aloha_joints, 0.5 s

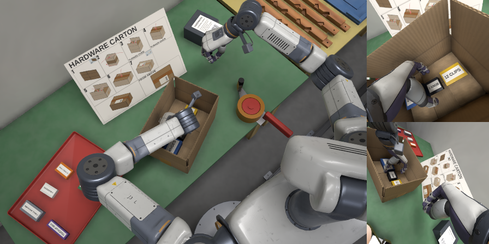R joints 57 37 -44 85 79 -80 -31, 606 -175 1038, -2 -3 -100, 42 91 -4, 0, tips 15 42 123, 22 51 126, 4 50 125, -13 51 122, -28 53 110. L joints 75 24 -106 102 48 -76 125, 498 35 879, -14 -26 -96, -83 -50 26, 76, tips 15 -2 124, 24 -91 125, 6 -95 126, -10 -41 66, -21 -39 59. Torso joints 780. Base. Camera 103 247 2030, 33 -19 -93, -52 -86 0
[1.317, 0.411, -1.852, 1.785, 0.830, -1.334, 2.177, 0.79, 0.015, -0.002, 0.124, 0.024, -0.091, 0.125, 0.006, -0.095, 0.126, -0.010, -0.041, 0.066, -0.021, -0.039, 0.059, 0.989, 0.644, -0.767, 1.490, 1.371, -1.393, -0.544, 0.00, 0.015, 0.042, 0.123, 0.022, 0.051, 0.126, 0.004, 0.050, 0.125, -0.013, 0.051, 0.122, -0.028, 0.053, 0.110, 0.780, 0.000, 0.000, 0.000]

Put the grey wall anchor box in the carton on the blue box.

[1.537, 0.488, -1.692, 1.947, 1.099, -1.534, 2.125, 0.78, 0.015, -0.002, 0.124, 0.024, -0.092, 0.125, 0.006, -0.092, 0.126, -0.010, -0.041, 0.066, -0.021, -0.039, 0.060, 0.987, 0.645, -0.769, 1.492, 1.369, -1.390, -0.544, 0.00, 0.016, 0.044, 0.123, 0.021, 0.048, 0.125, 0.004, 0.049, 0.125, -0.013, 0.052, 0.122, -0.028, 0.053, 0.109, 0.782, 0.000, 0.000, 0.000]
